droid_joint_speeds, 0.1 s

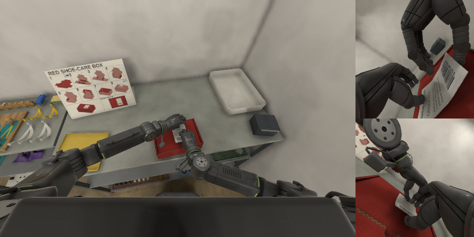R joints 12 33 -70 114 133 56 -96, 409 -22 113, 52 19 -83, 82 17 55, 27, tips 12 16 104, 18 56 106, 3 55 105, -11 56 102, -24 57 92. L joints 32 33 -70 91 47 -6 -17, 491 -17 105, 42 -39 -82, -31 79 -53, 27, tips 14 -21 104, 18 -61 105, 3 -60 105, -10 -61 102, -23 -63 92. Torso joints 855. Base. Head 0 56. Camera 123 0 713, 56 0 -83, 0 -100 0

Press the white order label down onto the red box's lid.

[0.05, 0.00, 0.00, 0.01, 0.12, 0.00, -0.07, 0.69, 0.009, 0.050, 0.005, 0.000, 0.000, 0.000, 0.000, 0.000, 0.000, 0.000, 0.000, 0.000, 0.000, 0.000, 0.000, 0.02, 0.00, -0.02, -0.01, 0.02, 0.02, 0.00, 0.44, -0.010, 0.014, -0.002, 0.000, 0.000, 0.000, 0.000, 0.000, 0.000, 0.000, 0.000, 0.000, 0.000, 0.000, 0.000, 0.000, 0.000, 0.000, 0.00, 0.00, 0.00]
